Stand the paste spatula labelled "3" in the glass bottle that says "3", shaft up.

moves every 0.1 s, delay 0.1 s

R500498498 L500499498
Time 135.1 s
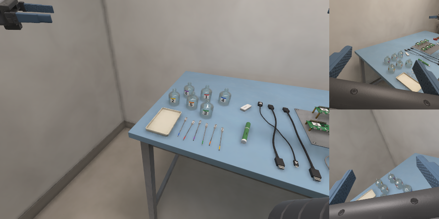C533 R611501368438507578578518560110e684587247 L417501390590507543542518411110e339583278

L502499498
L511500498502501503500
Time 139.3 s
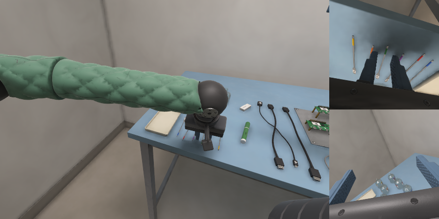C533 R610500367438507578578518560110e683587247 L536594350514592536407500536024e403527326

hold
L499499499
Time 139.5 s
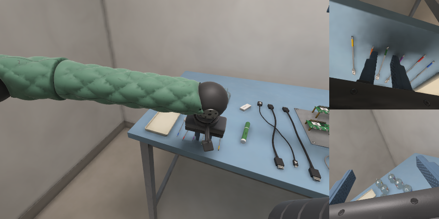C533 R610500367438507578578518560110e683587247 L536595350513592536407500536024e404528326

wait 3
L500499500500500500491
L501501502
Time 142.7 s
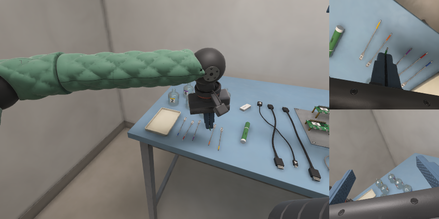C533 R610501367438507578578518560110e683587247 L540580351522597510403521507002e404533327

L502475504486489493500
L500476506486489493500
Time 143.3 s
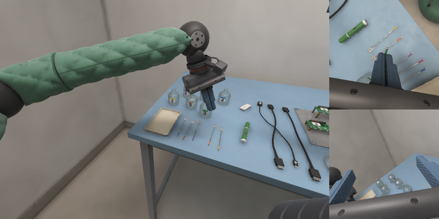C533 R610501367438507578578518560110e683587247 L540566356537592487409533475002e402539327

L496479509486489493500
L495481511487489493500
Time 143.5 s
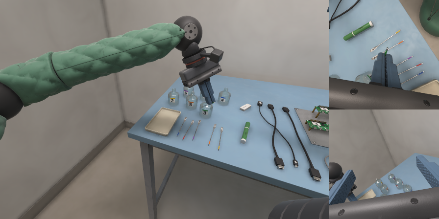C533 R610500367438507579578518560110e683587247 L540561358543588480413534463002e401541327

L494482511487489493500
L493483511486489493500
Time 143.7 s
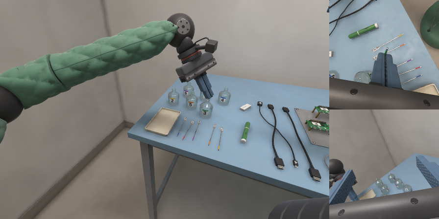C533 R610500367438507578578518560110e683587247 L539557361549584476419534453002e399543327

L492484512486489493500
L491485513486489493500
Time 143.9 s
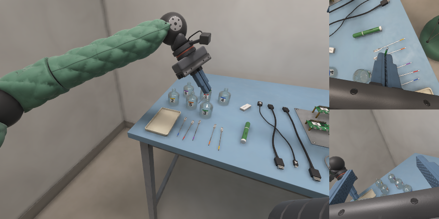C533 R610500367438507578578518560110e683587247 L537554363556578471425532443002e398546327

L491486514486489493500
L491487513486489493500
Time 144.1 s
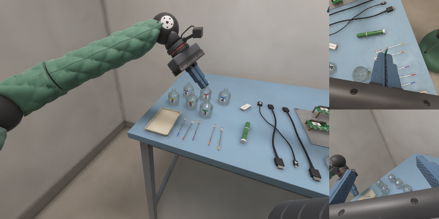C533 R610500367438507578578518560110e683587246 L535551367562572468432529433002e396550326

L490488513486489493500
L489490513487489493500
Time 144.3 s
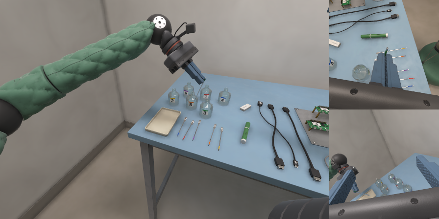C533 R610500367438507578578518560110e684587246 L533549370568565466439525425002e395553326

L488491514487488493500
L487493514486489494500e492513496
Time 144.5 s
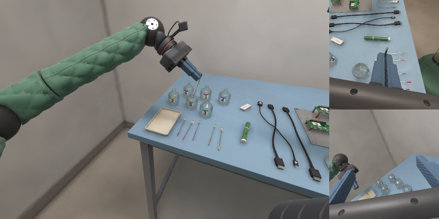C533 R610500367438507578578518560110e684587246 L531547373574558466447520418002e393556325

L487493514486489493500
L488495514486489493500
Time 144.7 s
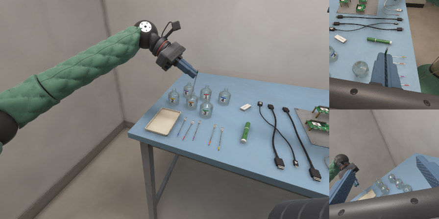C533 R610501367438507578578518560110e684587246 L528546376579551467455513412002e390559323

L488497512487490494500
L491497509491492495500
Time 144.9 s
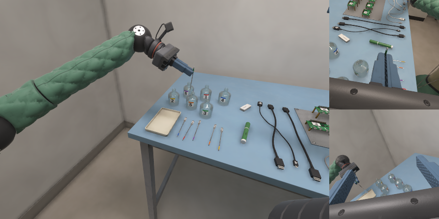C533 R610501367438507578578518560110e684587246 L526545380584543468462506408002e388563322

L494498505495495497500
L497498501497498498500
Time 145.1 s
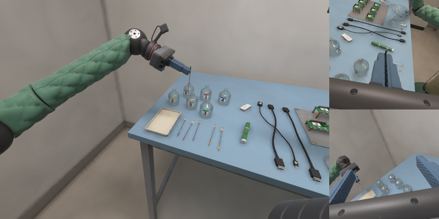C533 R611501367438507578578518560110e684587246 L524545382587539471467501405002e386566321

L499498500499499499500
L500499499
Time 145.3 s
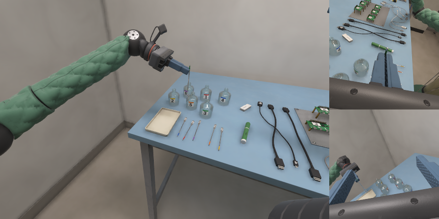C533 R611501367438507578578518560110e684587246 L524545382588537471468500405002e385567321

hold
hold
hold
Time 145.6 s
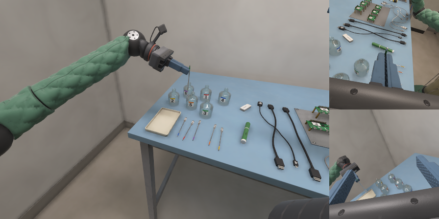C533 R611501367438507578578518560110e684587246 L524545382588537471469500405002e385567321

L500498498
L500497498
hold
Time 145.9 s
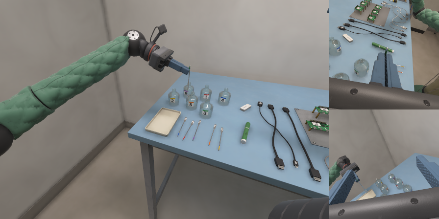C533 R611501367438507578578518560110e684587246 L524545382588537471469500405002e385567321

L499498498
hold
hold
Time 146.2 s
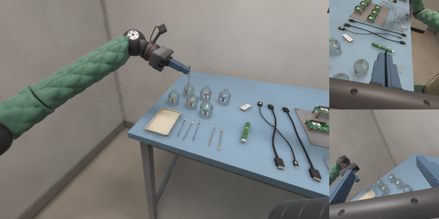C533 R611501367438507578578518560110e684587246 L524545382588537471469500405002e385567321

L506498500
L513499503
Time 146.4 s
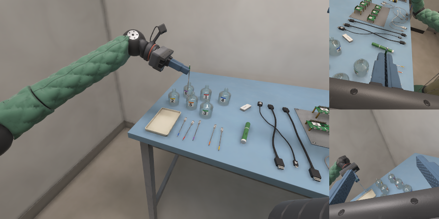C533 R611501367438507578578518560110e684587246 L524545382588537471469500405002e385567321

L520499505
L525499506
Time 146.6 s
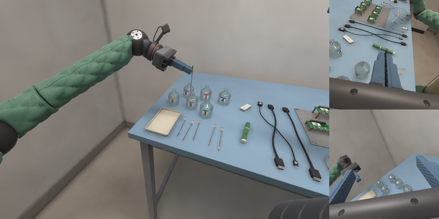C533 R611501367438507579578518560110e684587246 L527545383588537471469500405002e388567322

L529499507
L529499508e530494513
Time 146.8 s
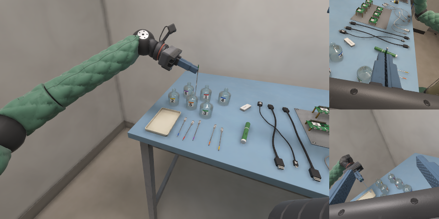C533 R611501367438507578578518560110e684587246 L533545385588537471468500405002e392566324

L528500508e529492512
L526502507e527496510
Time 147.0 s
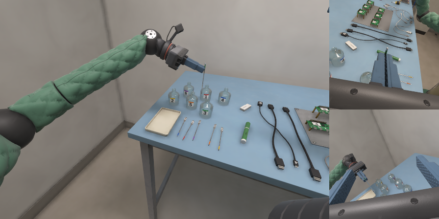C533 R610500367438507579578518560110e683587246 L540545387588538471468500405002e398565326

L518505504e521503507
L509508502
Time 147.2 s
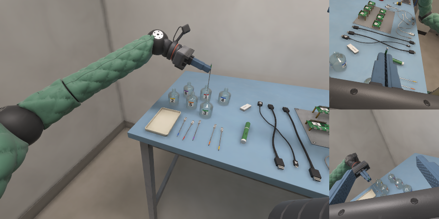C533 R610501367438507579578518560110e683587246 L545546389588538471468500405002e402563328

L503508500500500501500
L501507499
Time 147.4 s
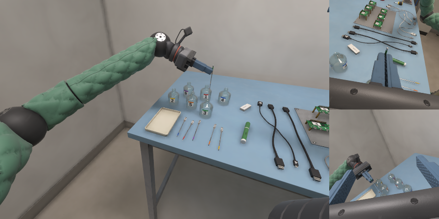C533 R610500367438507579578518560110e683587246 L546548389588538471469500405002e404565329

L500506498
L500506498
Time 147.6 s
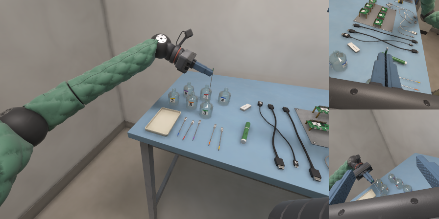C533 R610500367438507579578518560110e683587246 L547550389588538471468500405002e405565329

L499506498
L499506498
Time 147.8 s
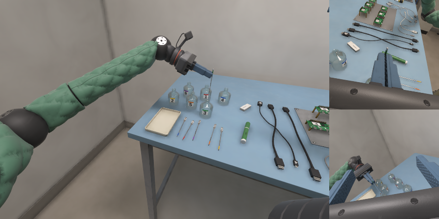C533 R610500367438507579578518560110e683587246 L547552389588538471468500405002e405566329

L499508499
L500510499
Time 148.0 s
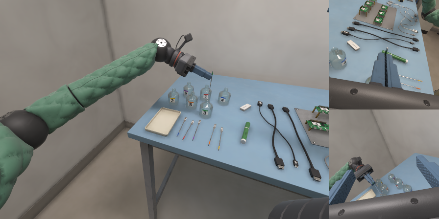C533 R610500367438507578578518560110e683587246 L547553389588538471468500405002e404567328

L500514499
L499516498
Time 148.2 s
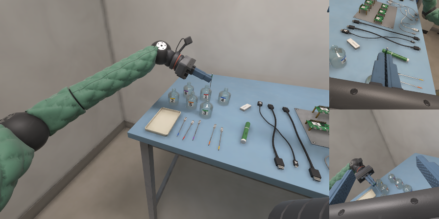C533 R610500367438507578578518560110e683587246 L547556389588538471468500405002e404569328

L499517498
L500518499
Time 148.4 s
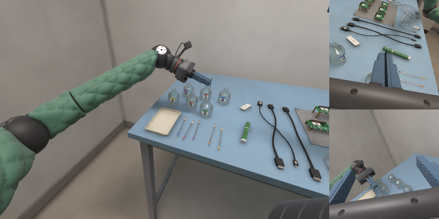C533 R610501367438507578578518560110e683587246 L546560389588538471468500405002e404572328

L500517499
L499514499e502508499
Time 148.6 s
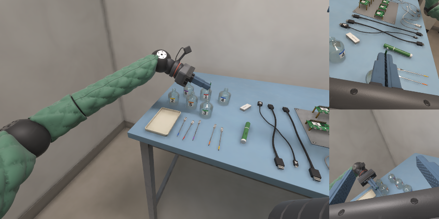C533 R610500367438507578578518560110e683587246 L547564389588538471468500405002e404574327

L499511498e503506500
L499508498e504506500
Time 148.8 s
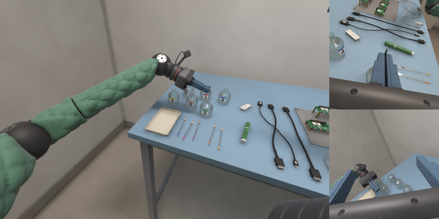C533 R610500367438507578578518560110e683587246 L546568389588538471469500405002e404576327

L500505498e504505500
L500502499e505503501
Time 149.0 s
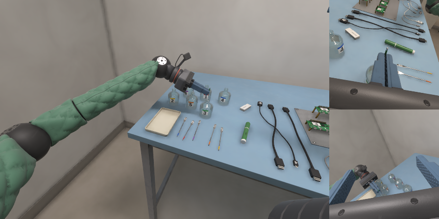C533 R610501367438507578578518560110e683587246 L547570389588538471469500405002e403577327

L499500499e505503501
L499499499e505502501
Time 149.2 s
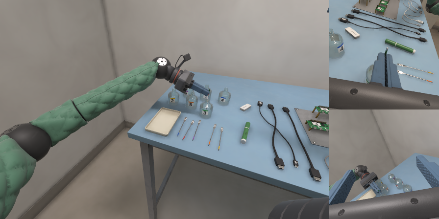C533 R610500367438507578578518560110e683587246 L547570389588538471469500405002e403578327

Le504501501
hold
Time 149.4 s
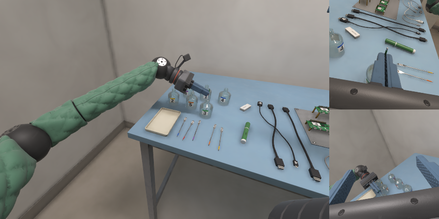C533 R610501367438507578578518560110e683587246 L546570389588538471469500405002e403578327

L500499498500500500526
hold
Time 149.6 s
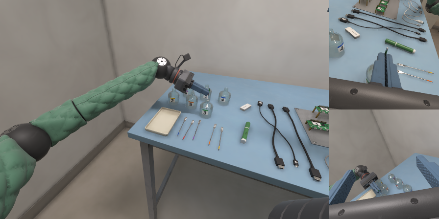C533 R610500367438507579578518560110e683587246 L546570389588538471469500405002e403578327

hold
hold
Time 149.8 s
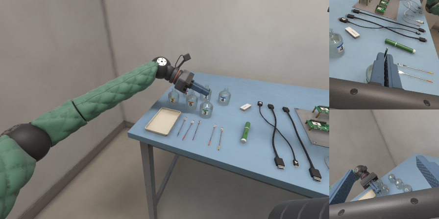C533 R610500367438507578578518560110e683587246 L547570389588538471469500405014e403578327

hold
hold
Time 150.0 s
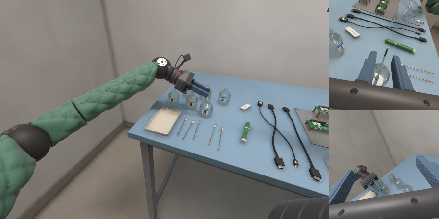C533 R610500367438507578578518560110e683587246 L547570389588538471469500405028e403578327

L499497499500500500527
L494497500
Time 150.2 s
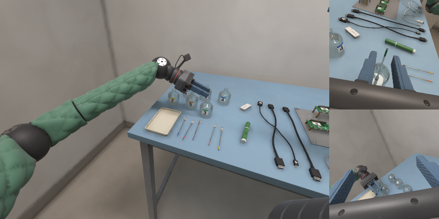C533 R610500367438507578578518560110e683587246 L547570389588538471468500405038e403578327

L488495502
L477490503
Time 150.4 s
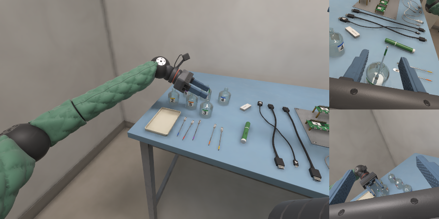C533 R610500367438507578578518560110e683587246 L545570389588538471468499405055e403578327

L468483502
L463474497
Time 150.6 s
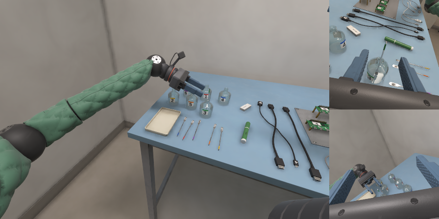C533 R610500367438507578578518560110e683587246 L539568390588538471469499405055e400577326

L462467493e476485492
L466463488e477483492
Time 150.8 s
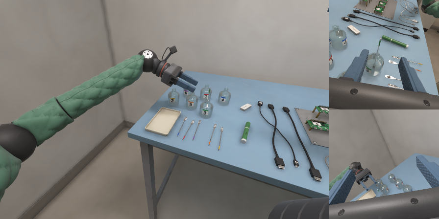C533 R610500367438507578578518560110e684587246 L532562390588538471469499405055e395576324

L470463486e479484492
L480473489
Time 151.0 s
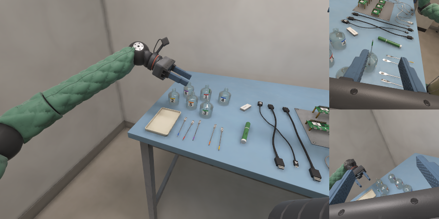C533 R610500367438507578578518560110e684587246 L524554387588538471469500405055e389571322

L487480492
L495490495
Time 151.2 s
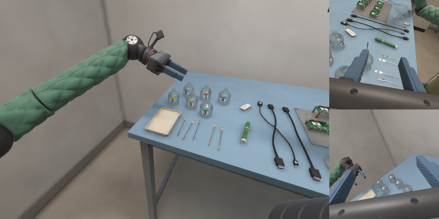C533 R611500367438507578578518560110e684587247 L521549386588538471469500405055e385568320

hold
hold
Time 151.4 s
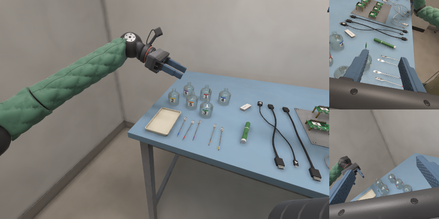C533 R611500367438507578578518560110e684587246 L520548385588538471469499405055e384568320

L499498498
L499498498
hold
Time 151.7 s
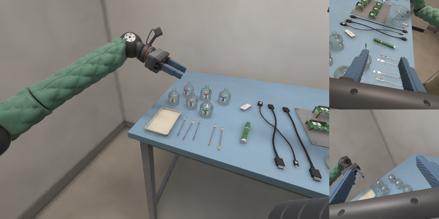C533 R611500367438507578578518560110e684587246 L520548385588538471469499405055e384568320

hold
hold
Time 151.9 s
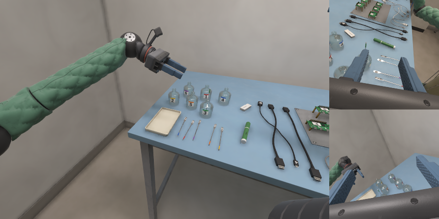C533 R611500367438507578578518560110e684587246 L520548385588538471469499405055e384568320

hold
hold
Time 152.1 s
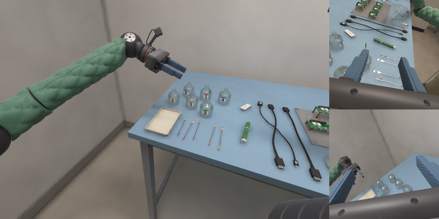C533 R611500367438507578578518560110e684587246 L520548385588538471468499405055e384568320

hold
hold
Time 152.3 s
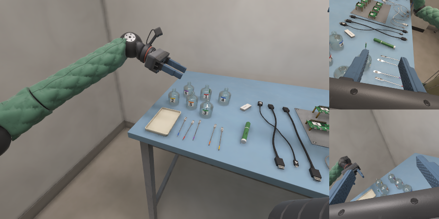C533 R611500367438507578578518560110e684587246 L520548385588538471468499405055e384568320

done
